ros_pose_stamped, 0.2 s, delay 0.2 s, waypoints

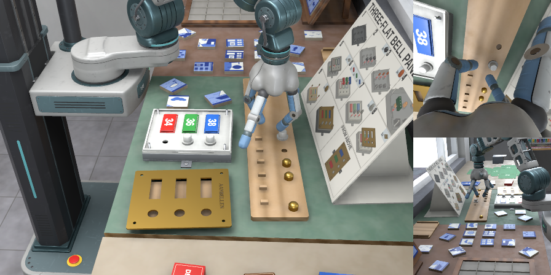R 517 -244 62, -1 1 -100, 87 -49 -1, 30, tips 0 -24 158, 124 0 138, 0 24 158, -124 0 138. Base. Camera 457 -1209 725, -7 80 -59, 100 7 -3
pose: {position: {x: 0.5170, y: -0.2437, z: 0.0617}, orientation: {x: -0.864, y: -0.503, z: 0.002, w: 0.006}}
gripper: {position: 0.0299}
thumb: {thumb_x: 0.0000, thumb_y: -0.0245, thumb_z: 0.1577}
index: {index_x: 0.1241, index_y: 0.0000, index_z: 0.1381}
middle: {middle_x: 0.0000, middle_y: 0.0244, middle_z: 0.1575}
ring: {ring_x: -0.1237, ring_y: 0.0000, ring_z: 0.1384}
base: {forward: 0.0000, left: 0.0000, turn_left: 0.000}

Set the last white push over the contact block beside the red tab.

pose: {position: {x: 0.5466, y: -0.2377, z: 0.0559}, orientation: {x: -0.864, y: -0.504, z: -0.001, w: 0.000}}
gripper: {position: 0.0305}
thumb: {thumb_x: 0.0000, thumb_y: -0.0250, thumb_z: 0.1568}
index: {index_x: 0.1243, index_y: 0.0000, index_z: 0.1385}
middle: {middle_x: 0.0000, middle_y: 0.0251, middle_z: 0.1581}
ring: {ring_x: -0.1233, ring_y: 0.0000, ring_z: 0.1381}
base: {forward: 0.0001, left: 0.0000, turn_left: -0.001}
